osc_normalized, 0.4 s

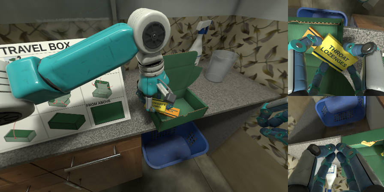R 318 -197 176, 41 0 -91, 52 82 24, 7, tips 0 -10 123, 10 0 127, 0 10 123, -10 0 123. L 408 31 100, 9 -14 -99, -97 20 -11, 40, tips 0 25 122, 39 0 123, 0 -28 123, -39 0 123. Base. Head 12 42. Camera 158 17 357, 73 16 -67, 21 -98 0

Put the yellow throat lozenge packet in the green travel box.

[0.000, 0.000, 0.000, 0.000, 0.000, 0.000, 0.89, 0.000, 0.000, 0.000, 0.000, 0.000, 0.000, 0.000, 0.000, 0.000, 0.000, 0.000, 0.000, 0.292, -0.311, -0.136, 0.211, 0.085, 0.004, 0.60, 0.000, 0.000, 0.000, 0.000, 0.000, 0.000, 0.000, 0.000, 0.000, 0.000, 0.000, 0.000, 0.000, 0.000, 0.000, 0.000, 0.000]
